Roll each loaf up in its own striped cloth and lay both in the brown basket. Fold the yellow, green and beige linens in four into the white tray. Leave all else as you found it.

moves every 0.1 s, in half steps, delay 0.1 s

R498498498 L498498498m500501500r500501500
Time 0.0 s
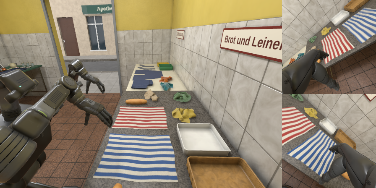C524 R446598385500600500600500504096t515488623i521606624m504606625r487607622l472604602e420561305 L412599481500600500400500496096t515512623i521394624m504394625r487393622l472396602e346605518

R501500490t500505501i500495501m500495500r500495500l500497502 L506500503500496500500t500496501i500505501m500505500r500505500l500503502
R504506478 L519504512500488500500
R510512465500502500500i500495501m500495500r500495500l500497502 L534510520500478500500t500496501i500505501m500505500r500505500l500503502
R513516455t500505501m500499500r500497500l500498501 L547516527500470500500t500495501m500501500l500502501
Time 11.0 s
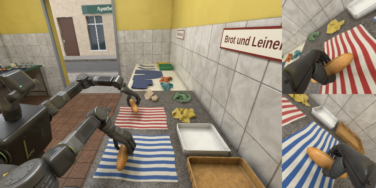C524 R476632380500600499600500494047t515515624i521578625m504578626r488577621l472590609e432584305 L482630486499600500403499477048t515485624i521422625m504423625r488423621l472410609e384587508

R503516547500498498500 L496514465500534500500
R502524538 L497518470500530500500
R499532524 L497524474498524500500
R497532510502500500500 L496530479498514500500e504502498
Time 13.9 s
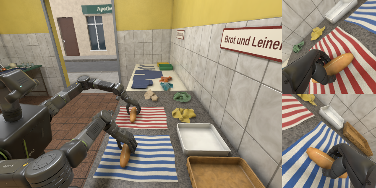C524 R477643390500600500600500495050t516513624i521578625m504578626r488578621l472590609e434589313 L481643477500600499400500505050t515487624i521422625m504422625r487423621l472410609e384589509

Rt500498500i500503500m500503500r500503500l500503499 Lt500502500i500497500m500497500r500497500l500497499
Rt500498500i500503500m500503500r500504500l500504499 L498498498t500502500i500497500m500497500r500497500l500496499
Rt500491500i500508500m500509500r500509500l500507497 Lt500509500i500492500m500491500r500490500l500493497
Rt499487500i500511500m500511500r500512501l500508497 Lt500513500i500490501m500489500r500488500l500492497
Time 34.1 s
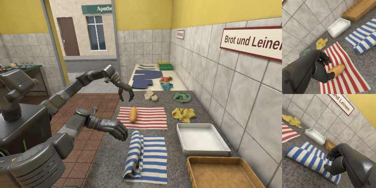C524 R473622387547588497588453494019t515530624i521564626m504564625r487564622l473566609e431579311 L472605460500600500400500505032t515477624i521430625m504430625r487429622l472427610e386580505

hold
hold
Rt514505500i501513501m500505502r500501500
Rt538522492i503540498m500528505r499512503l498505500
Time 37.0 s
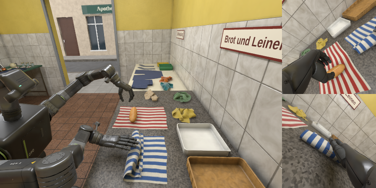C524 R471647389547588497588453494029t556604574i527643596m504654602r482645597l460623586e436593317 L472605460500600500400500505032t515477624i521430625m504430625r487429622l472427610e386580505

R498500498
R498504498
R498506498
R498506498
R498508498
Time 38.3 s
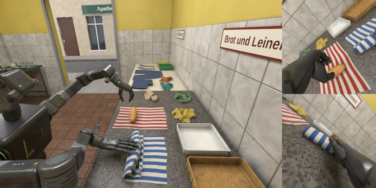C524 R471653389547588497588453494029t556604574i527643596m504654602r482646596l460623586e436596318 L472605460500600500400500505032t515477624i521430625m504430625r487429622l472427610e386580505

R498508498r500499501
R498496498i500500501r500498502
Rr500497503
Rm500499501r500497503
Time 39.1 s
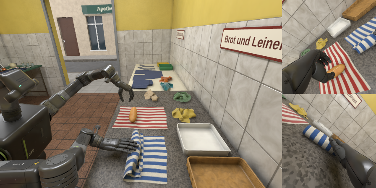C524 R471653389547588497588453494030t556604574i527644595m504653602r482645597l460623586e436596318 L472605460500600500400500505032t515477624i521430625m504430625r487429622l472427610e386580505

Ri500499501
hold
hold
R506498497
R517498496
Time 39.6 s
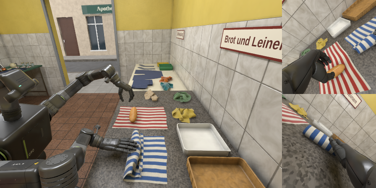C524 R471653389547588497588453494029t556604574i527643597m504654602r482645597l460623586e436596318 L472605460500600500400500505032t515477624i521430625m504430625r487429622l472427610e386580505

R525498497
R526498497
R526496497
R525494497r501500500
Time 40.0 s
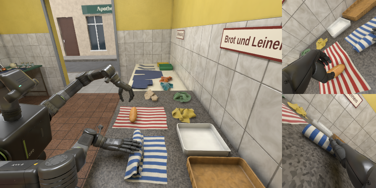C524 R476653389547588497588453494029t556604574i527643597m504653602r482644599l460623586e436596317 L472605460500600500400500505032t515477624i521430625m504430625r487429622l472427610e386580505

R525494497r500501499
R525496495r500501498
R525496495
R525494497r500501499
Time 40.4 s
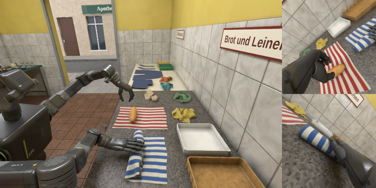C524 R482652389547588497588453494029t556604574i527643597m504653602r482644598l460623586e436595316 L472605460500600500400500505032t515477624i521430625m504430625r487429622l472427610e386580505

R525494497
R526496497
R527498495
R525498497
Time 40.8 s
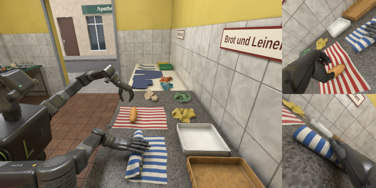C524 R488652388547588497588453494029t556604574i527643597m504653602r482645597l460623586e436596316 L472605460500600500400500505032t515477624i521430625m504430625r487429622l472427610e386580505

R525498497
R525500497
R525502495
R525502497
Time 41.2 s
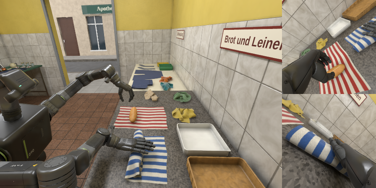C524 R494652388547588497588453494029t556604574i527643597m504653602r482645597l460623586e436596316 L472605460500600500400500505032t515477624i521430625m504430625r487429622l472427610e386580505

R518500498
hold
R498498498
hold
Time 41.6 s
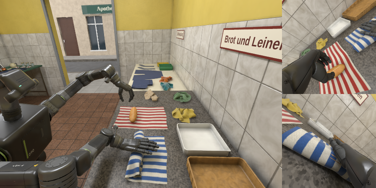C524 R497653388547588497588453494029t556604574i527643597m504653602r482645597l460623586e436597317 L472605460500600500400500505032t515477624i521430625m504430625r487429622l472427610e386580505

hold
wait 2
R498500498
hold
R498502498
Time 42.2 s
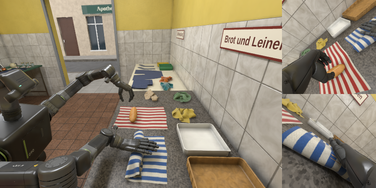C524 R497653388547588497588453494029t556604574i527643597m504653602r482645597l460623586e436597316 L472605460500600500400500505032t515477624i521430625m504430625r487429622l472427610e386580505

R498502498
hold
hold
R498500498
R498502498
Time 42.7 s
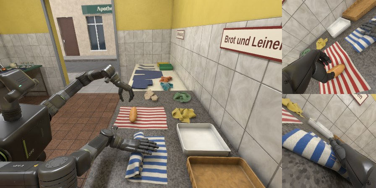C524 R497653388547588497588453494029t556604574i527643597m504653602r482645597l460623586e436597316 L472605460500600500400500505032t515477624i521430625m504430625r487429622l472427610e386580505

hold
Rt499500501
hold
hold
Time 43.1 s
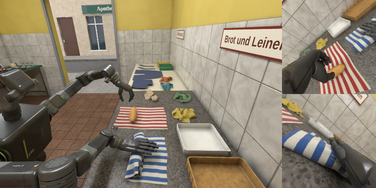C524 R497653388547588497588453494029t556604575i527643597m504653602r482645597l460623586e436597316 L472605460500600500400500505032t515477624i521430625m504430625r487429622l472427610e386580505

R500498498t501500500
R504498498
R512500497
R517500496
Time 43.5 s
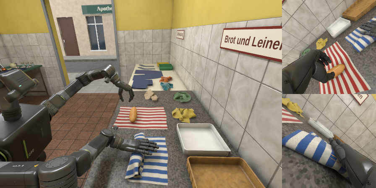C524 R498653388547588497588453494030t557603575i527643597m504653602r482645597l460623586e436597317 L472605460500600500400500505032t515477624i521430625m504430625r487429622l472427610e386580505

R519500496t498501500
R519500496
R518500498t498501500
R516500498
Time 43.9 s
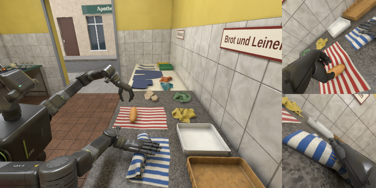C524 R502654387547588497588453494029t555604575i527643597m504653602r482645597l460623586e436598317 L472605460500600500400500505032t515477624i521430625m504430625r487429622l472427610e386580505

R519500496t500500499
R519500496
R519500496t500500499
R519500496
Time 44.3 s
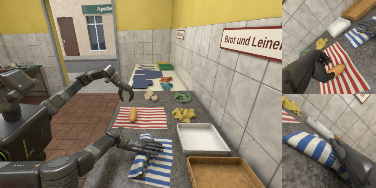C524 R506654387547588497588453494029t555604574i527643597m504653602r482645597l460623586e436598318 L472605460500600500400500505032t515477624i521430625m504430625r487429622l472427610e386580505

R519500496
R519500496t501499501
R518500498
R518502498
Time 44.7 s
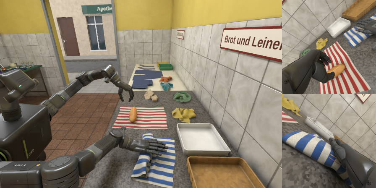C524 R510654387547588497588453494029t555604574i527643597m504653602r482645597l460623586e437599319 L472605460500600500400500505032t515477624i521430625m504430625r487429622l472427610e386580505

R517502496
R517500496
R519502496
R512502497
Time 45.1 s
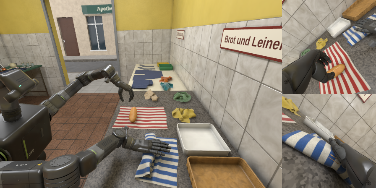C524 R514654387547588497588453494030t555604574i527643597m504653602r482645597l460623586e437600320 L472605460500600500400500505032t515477624i521430625m504430625r487429622l472427610e386580505

hold
R500500498
hold
hold
hold
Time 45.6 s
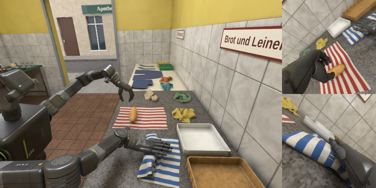C524 R515654387547588497588453494030t555604574i527643597m504653602r482645597l460623586e437600320 L472605460500600500400500505032t515477624i521430625m504430625r487429622l472427610e386580505

hold
R496482498500502504500
R492464497501504510500
R482448498502504516500t500501500
R470444501502506520500
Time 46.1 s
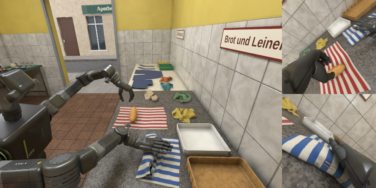C524 R513648387540591497591460492030t556604574i527643597m504653602r482645597l460623586e436596320 L472605460500600500400500505032t515477624i521430625m504430625r487429622l472427610e386580505

R453444503502506522500
R443452506504504523500
R439460505504506523500
R441470506501506524500
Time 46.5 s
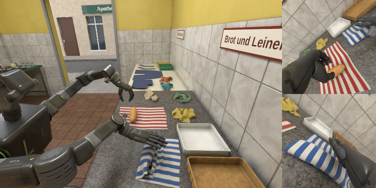C524 R502638388525597497596475487029t555604574i527643597m504653602r482645597l460623586e435588319 L472605460500600500400500505032t515477624i521430625m504430625r487429622l472427610e386580505

R455492503503506526500
R470512501503506525500
R484528498502504518500
R492528499503502512500
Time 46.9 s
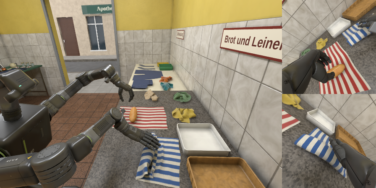C524 R494640389508600498598492483029t555604574i527643597m504653602r482645597l460623586e435588320 L472605460500600500400500505032t515477624i521430625m504430625r487429622l472427610e386580505

R498516498
R498504498
hold
hold
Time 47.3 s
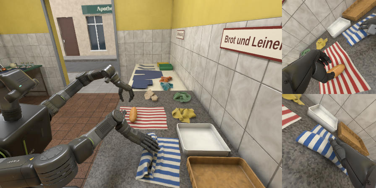C524 R494643389506600499598494483029t555604574i527643597m504653602r482645597l460623586e435589320 L472605460500600500400500505032t515477624i521430625m504430625r487429622l472427610e386580505

hold
R498502498
R498506498
R498508498
R498506498
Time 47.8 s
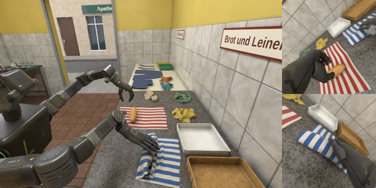C524 R494644388506600499598494483029t555604574i527643597m504653602r482645597l460623586e435590320 L472605460500600500400500505032t515477624i521430625m504430625r487429622l472427610e386580505

R498506498
R498508498
R498508498
R498506498
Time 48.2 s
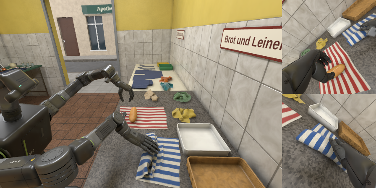C524 R494646388506600499598494483029t555604574i527643597m504653602r482645597l460623586e435591320 L472605460500600500400500505032t515477624i521430625m504430625r487429622l472427610e386580505

R498506498
R498506498
R498504498
hold
